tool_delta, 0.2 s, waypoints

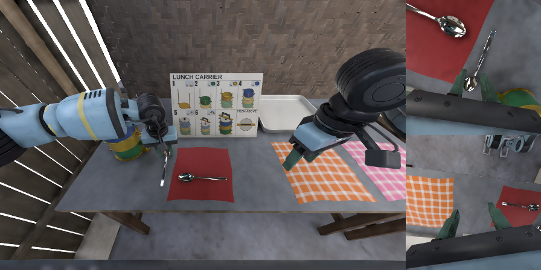R 244 292 192, 0 100 1, -94 0 -34, 61. L -143 430 318, 1 100 0, -99 1 -16, 31. Base. Head 0 46. Camera 1306, 0 72 70, 100 0 0

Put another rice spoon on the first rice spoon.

R500500500 L492510507500500515500 B500500500
